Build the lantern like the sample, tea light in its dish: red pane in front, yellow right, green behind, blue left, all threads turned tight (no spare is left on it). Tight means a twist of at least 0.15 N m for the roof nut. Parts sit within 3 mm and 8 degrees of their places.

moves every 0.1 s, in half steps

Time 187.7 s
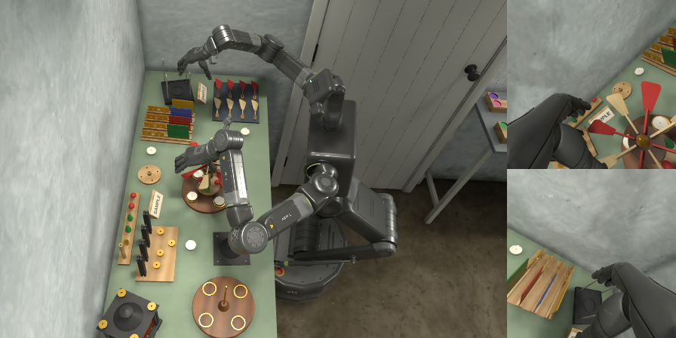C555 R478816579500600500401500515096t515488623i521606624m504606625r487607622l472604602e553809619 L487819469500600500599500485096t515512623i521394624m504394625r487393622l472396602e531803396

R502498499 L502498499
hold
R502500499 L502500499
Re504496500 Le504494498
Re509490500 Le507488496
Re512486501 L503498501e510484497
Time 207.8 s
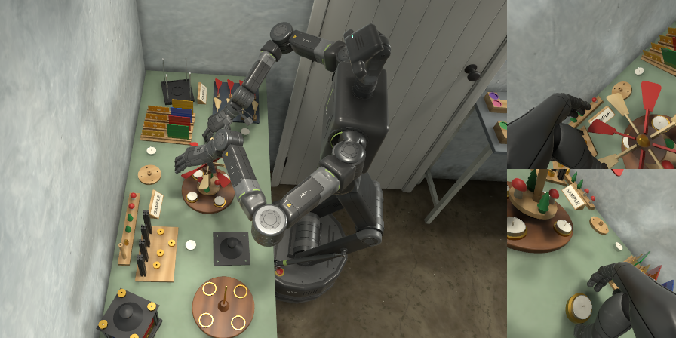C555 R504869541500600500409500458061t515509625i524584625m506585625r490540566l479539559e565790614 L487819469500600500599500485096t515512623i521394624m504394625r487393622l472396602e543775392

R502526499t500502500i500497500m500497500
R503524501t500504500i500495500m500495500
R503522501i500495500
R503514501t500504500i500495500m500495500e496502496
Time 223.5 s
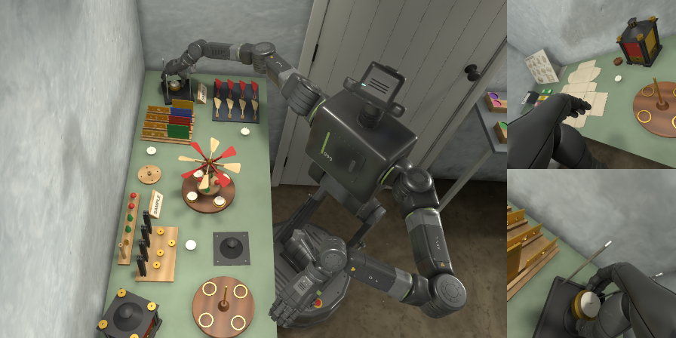C555 R453859610500600500400500500043t515516624i524574625m506574625r490543556l478542551e545789582 L559806350500600500574500567096t515512623i521394624m504394625r487393622l472396602e653770344

R508394507500502500500
R507388505
R508388507
R507398505
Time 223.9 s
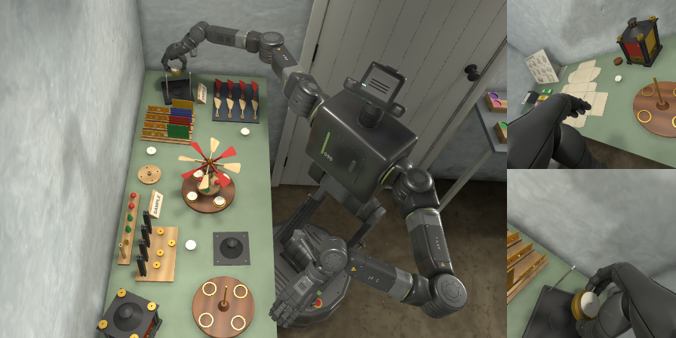C555 R454837612500600500400500501043t515516624i524574625m506574625r490543556l478542551e550779586 L559806350500600500574500567096t515512623i521394624m504394625r487393622l472396602e653770344

R504448503500502500500
R502500499
R500542500
R499562498
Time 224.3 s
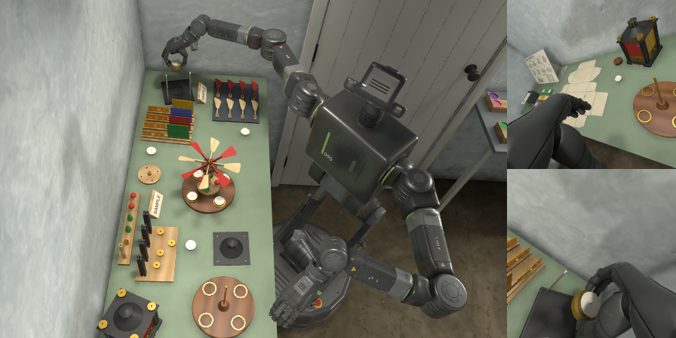C555 R455833612500600500400500502043t515516624i524574625m506574625r490543556l478542551e551778586 L559806350500600500574500567096t515512623i521394624m504394625r487393622l472396602e653770344

R499570498
R500570496
R501570497
R501570497
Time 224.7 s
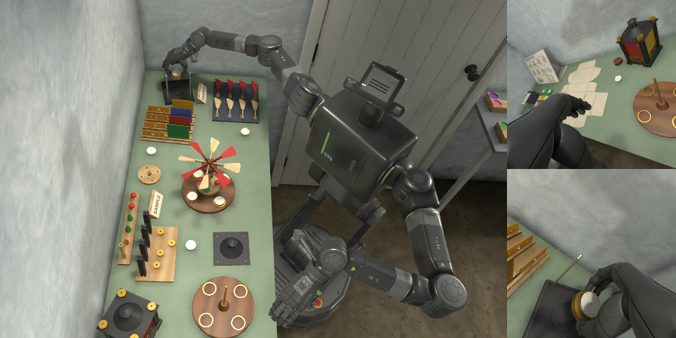C555 R455850612500600500400500502043t515516624i524574625m506574625r490543556l478542551e549784584 L559806350500600500574500567096t515512623i521394624m504394625r487393622l472396602e653770344

R501570497
R501566497
R501554497
R501540497
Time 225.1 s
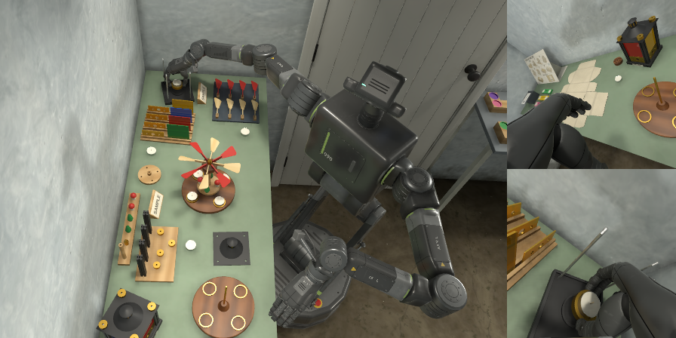C555 R455863612500600500400500502043t515516624i524574625m506574625r490543556l478542551e545792581 L559806350500600500574500567096t515512623i521394624m504394625r487393622l472396602e653770344

R501518497
R501504497
hold
hold
R501498497
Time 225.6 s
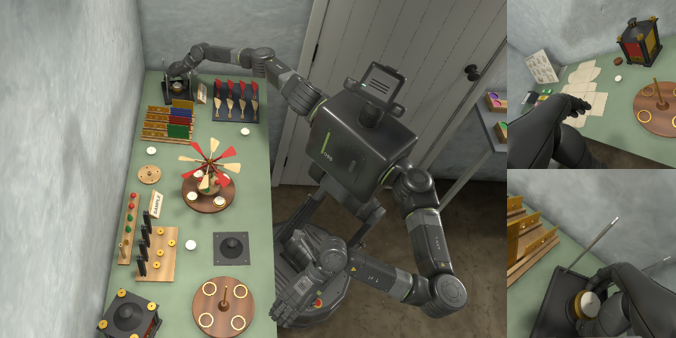C555 R455866612500600500400500502043t515516624i524574625m506574625r490543556l478542551e544794579 L559806350500600500574500567096t515512623i521394624m504394625r487393622l472396602e653770344

R501502497
R504506498
R504508498e496516493
R504506498e496520493
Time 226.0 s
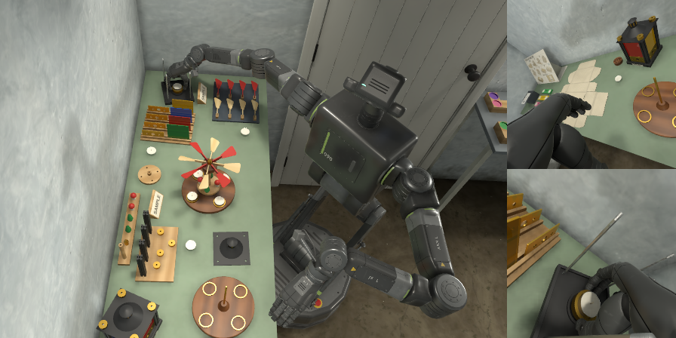C555 R455868612500600500400500502043t515516624i524574625m506574625r490543556l478542551e544795579 L559806350500600500574500567096t515512623i521394624m504394625r487393622l472396602e653770344

R501504497e496516493
R501504497e495512494
R501504497e495512494
R501502497e495514494
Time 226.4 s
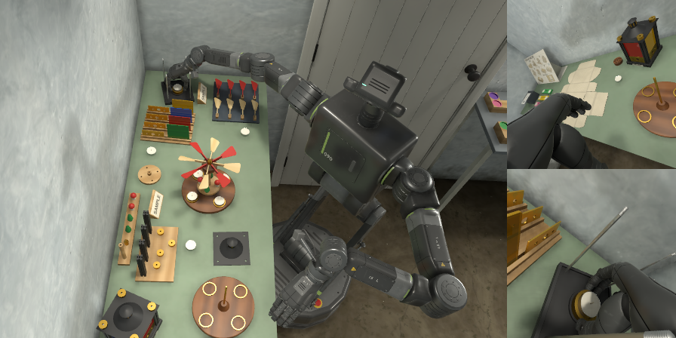C555 R455869612500600500400500502043t515516624i524574625m506574625r490543556l478542551e543798577 L559806350500600500574500567096t515512623i521394624m504394625r487393622l472396602e653770344

R501502497e496508496
R501496497
hold
hold
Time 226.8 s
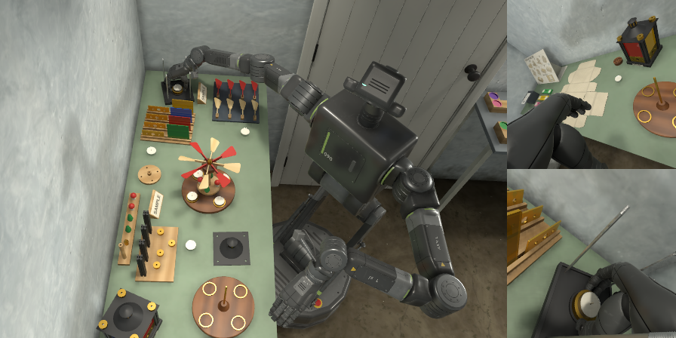C555 R455870612500600500400500502043t515516624i524574625m506574625r490543556l478542551e543799577 L559806350500600500574500567096t515512623i521394624m504394625r487393622l472396602e653770344

hold
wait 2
Rt500512499m501494498
R503496496500502500500t500506499i499496499m500497499
R503496496500504500500t501500500i500501500m499500500
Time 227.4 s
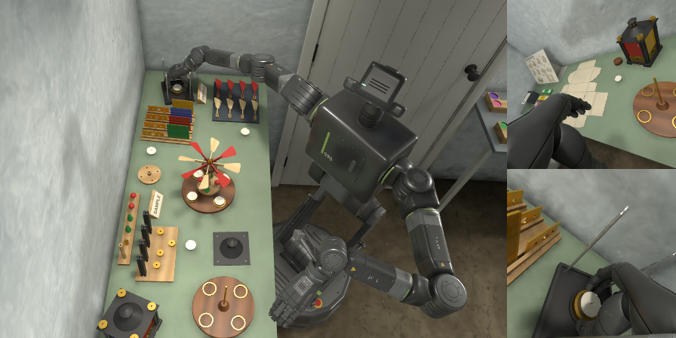C555 R455870612499600500400499503044t515516624i524575625m506574625r490543556l478542551e544799577 L559806350500600500574500567096t515512623i521394624m504394625r487393622l472396602e653770344

Rt500499500m499501500
Rt500498500i500501500m500501500
Rt500498500i500502500m501502500
Rt500497500i500503500m500503500
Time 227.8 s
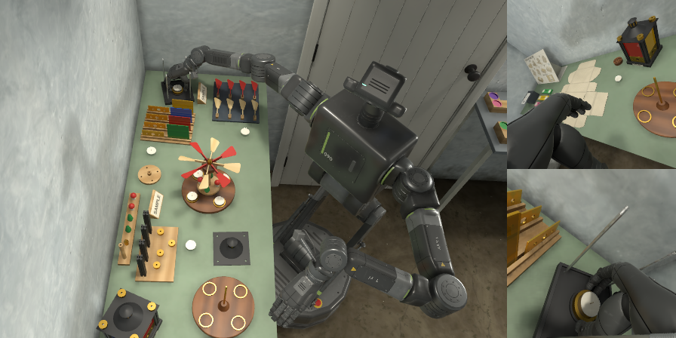C555 R455870612500600500400500503049t515514624i524577626m506577625r490543556l478542551e544799577 L559806350500600500574500567096t515512623i521394624m504394625r487393622l472396602e653770344

Rt500497500i500506500m501506500r500499502l500500502
R499494498t500498500i500504500r500498506l500499504e498506496
R499476498500498500500m501503500r500499505e503502501
R501454497500496500500t500504500i500497500m500496500r500499508l501498507
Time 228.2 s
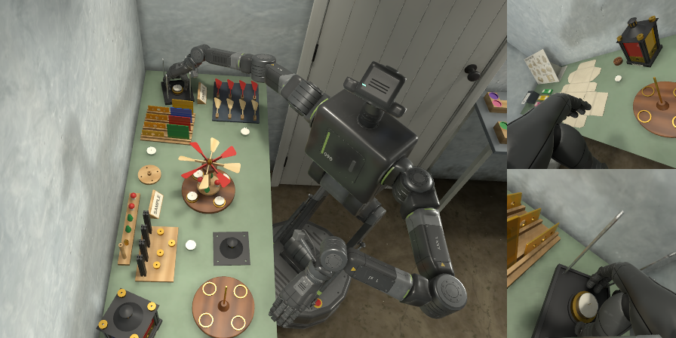C555 R455867612499600500400499503055t515512624i524582626m506582625r490541561l478541555e544799577 L559806350500600500574500567096t515512623i521394624m504394625r487393622l472396602e653770344

R502426499t500510500i500491500m500490500l501498505
R503406496t500503500i500499500m500499500
R501390493t500507499i499497499m500498499r500500499l501500500
R500384487t500502500i500496500m500496500r500500501l501500500
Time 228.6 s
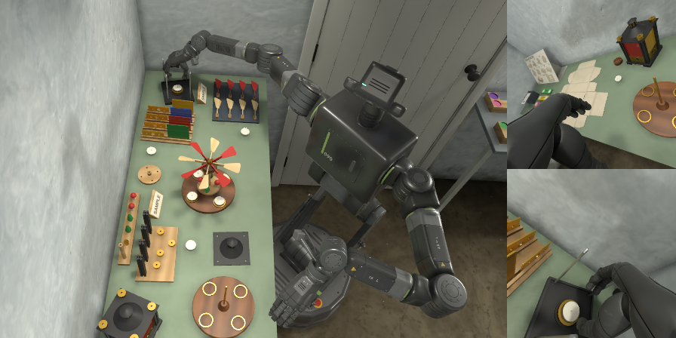C555 R456848612499600500400499502043t515519624i524577625m506577625r490541565l479539559e550791583 L559806350500600500574500567096t515512623i521394624m504394625r487393622l472396602e653770344

R498386470t500504500i500495500m500495500
R497394450t500503500i500496500m500495500r500500501l500500501
R496410426i500499500m500499500
R495430409t500507499i500497499m500497499r500500498l500500499e515480508
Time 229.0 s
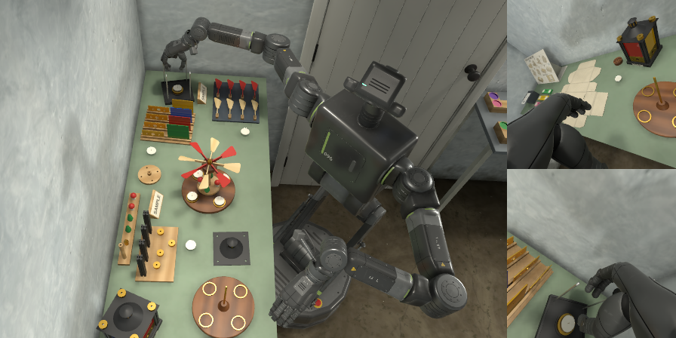C555 R455828601499600500400499502035t515523624i524572625m506572625r490541566l479539560e555783586 L559806350500600500574500567096t515512623i521394624m504394625r487393622l472396602e653770344

R494454394499498498500t500499500i500499500m500499500r500499500l501500500e509486504
R492472386t500503500i500498500m500497500r500500499l500500499e501490502
R494486380t500498501m500500501r500500501l500500501e496492500
R494490380t500503500m500499500l500501500e486490498
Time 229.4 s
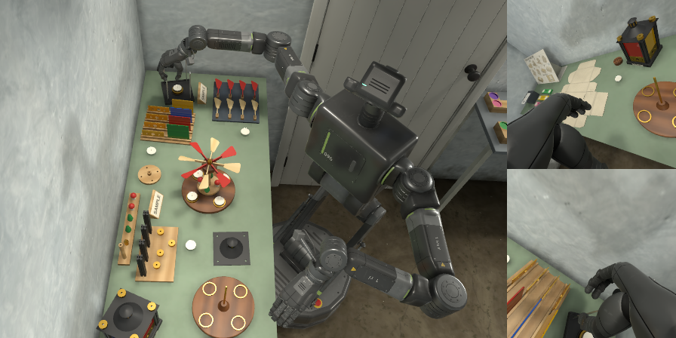C555 R454823578500600500400500501031t515524624i524570625m506570625r490540566l479539559e556780587 L559806350500600500574500567096t515512623i521394624m504394625r487393622l472396602e653770344

R493494378500498500500t500499500m500501500l500500501e478490496
R493494378t500499500e470492493
R493492378e463494489
R495494382
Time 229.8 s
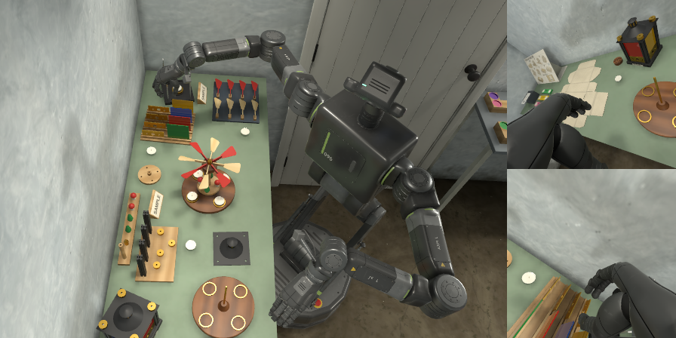C555 R452822554500600500400500500031t515524624i524570625m506570625r490540566l478539560e550778586 L559806350500600500574500567096t515512623i521394624m504394625r487393622l472396602e653770344

R494492380
R495494377
R494494380
R494494380500498500500
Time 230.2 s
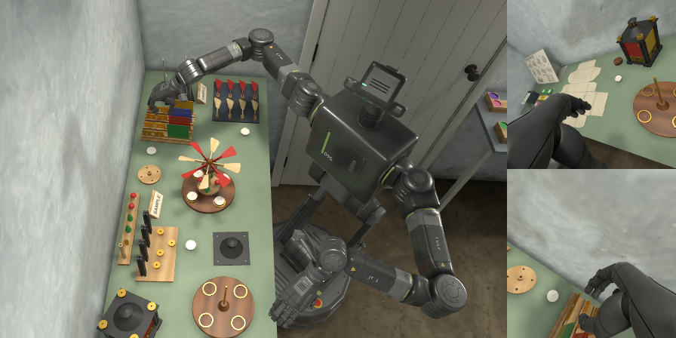C555 R451822531500600500400500500032t515524624i524570625m506570625r490540566l478539560e539774581 L559806350500600500574500567096t515512623i521394624m504394625r487393622l472396602e653770344

R496494379
R495492382
R496492381
R496492379
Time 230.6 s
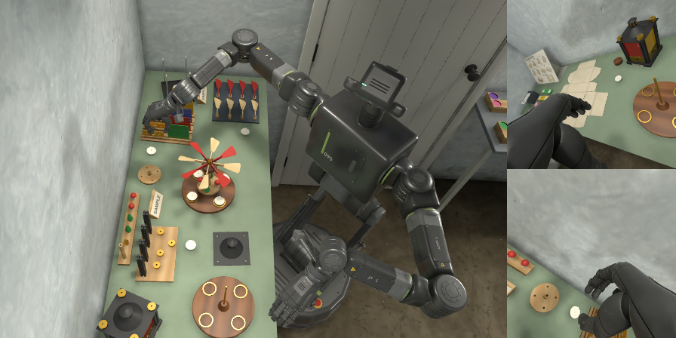C555 R450821507500600501400500499032t515524624i524570625m506570625r490540566l478539560e524769572 L559806350500600500574500567096t515512623i521394624m504394625r487393622l472396602e653770344

R495494382499498498500
R495494382
R496492381
R496492381
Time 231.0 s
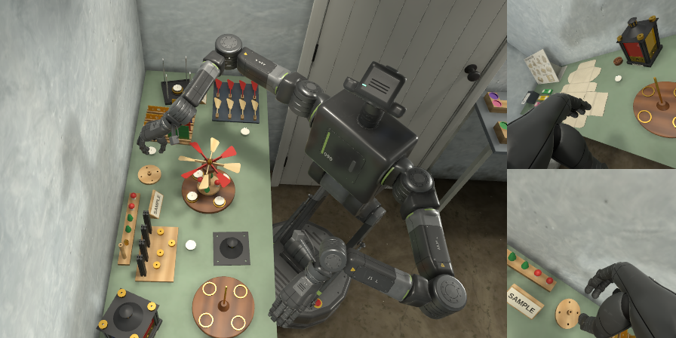C555 R449820483501600500400501498032t515524624i524570625m506570625r490540566l478539560e509765557 L559807350500600500574500567096t515512623i521394624m504394625r487393622l472396602e653770344

R496492381e444474405 Le502500499
R495492382e450474400
R495492382e457476396
R497496383
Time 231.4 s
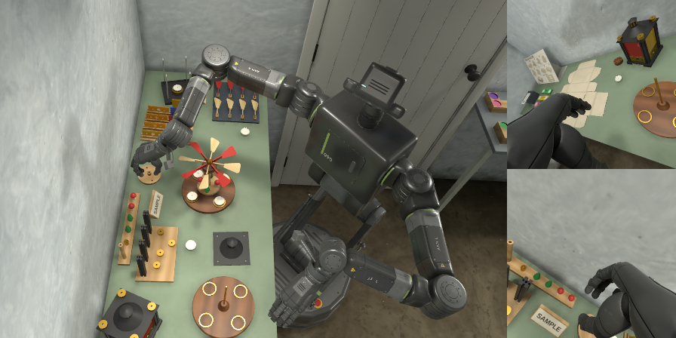C555 R447819459501600500400501499032t515524624i524570625m506570625r490540566l478539560e499760536 L559807350500600500574500567096t515512623i521394624m504394625r487393622l472396602e653770344

R498508385498498501500
R497520387
R497540410
R498554429
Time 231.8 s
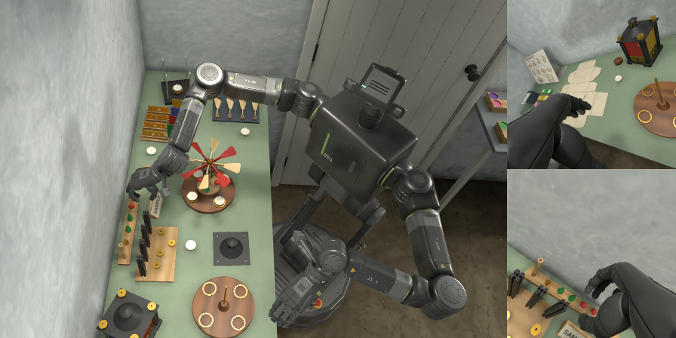C555 R446825438501600500400501498032t515524624i524570625m506570625r490540566l478539560e494761515 L559807350500600500574500567096t515512623i521394624m504394625r487393622l472396602e653770344

R500554460
R500542482e498512470
R502524499e499506489
hold
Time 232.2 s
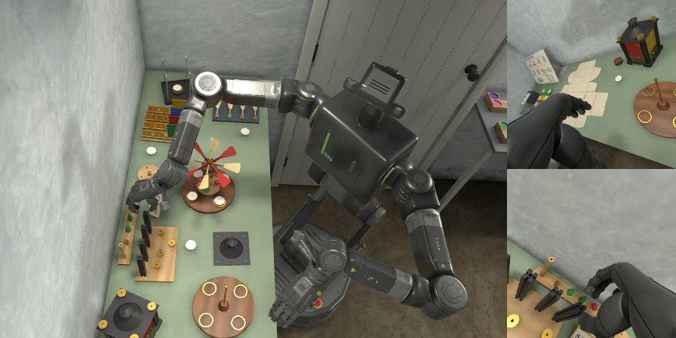C555 R446833434501600500400501498032t515524624i524570625m506570625r490540566l478539560e494764508 L559807350500600500574500567096t515512623i521394624m504394625r487393622l472396602e653769344

hold
hold
hold
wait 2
R502498504
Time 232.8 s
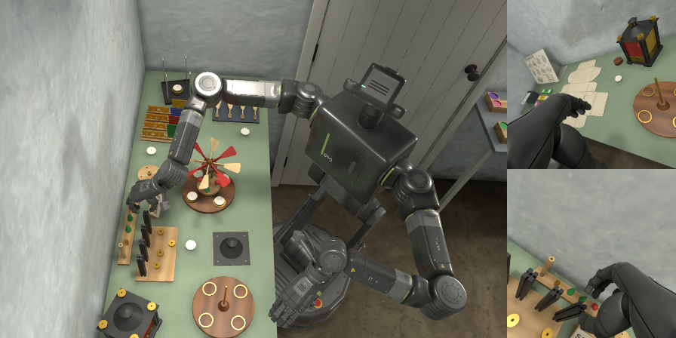C555 R446833434501600500400501498032t515524624i524570625m506570625r490540566l478539560e494764509 L559807350500600500574500567096t515512623i521394624m504394625r487393622l472396602e653770344

hold
R502498504
hold
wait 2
R501512502501500502500
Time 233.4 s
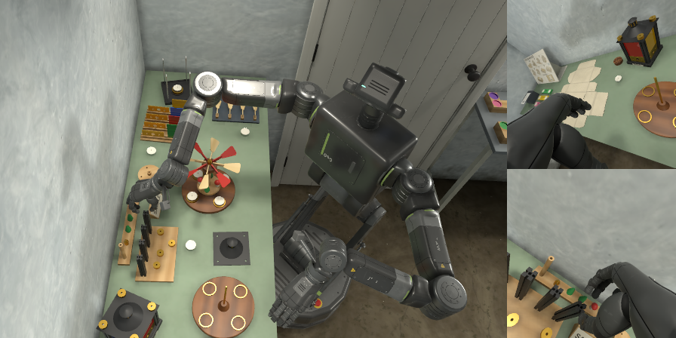C555 R446833434501600500400500498032t515524624i524570625m506570625r490540566l478539560e494764509 L559807350500600500574500567096t515512623i521394624m504394625r487393622l472396602e653770344

R503526501501502502500
R503532501
R503528501t500503500i500498500m500497500
R503526501t500505500i500496500m500495500
